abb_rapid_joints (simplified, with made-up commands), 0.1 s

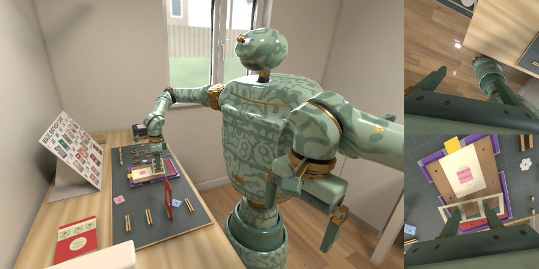R joints 84 75 -93 127 -132 94 44, 373 -323 66, 0 0 -100, -32 -95 0, 53. L joints 106 79 -77 135 153 -130 105, 336 319 250, -1 0 -100, -1 -100 0, 110. Torso joints 289. Base. Camera 651 453 555, -52 -76 -39, -83 56 1
T_ROB_R: MoveAbsJ [84.1,74.6,-92.6,127.3,-132.1,94.2,44.4], v10, fine, tool0;
T_ROB_R: g_MoveTo 52.7;
T_ROB_L: MoveAbsJ [106.4,78.6,-76.8,134.8,152.9,-129.8,104.7], v10, fine, tool0;
T_ROB_L: g_MoveTo 110.0;
Set_torso [288.8];
Set_base [0.0,0.0,0.0];

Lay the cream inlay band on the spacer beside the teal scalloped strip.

T_ROB_R: MoveAbsJ [83.7,75.8,-93.4,126.8,-132.3,92.7,37.1], v80, fine, tool0;
T_ROB_R: g_MoveTo 49.8;
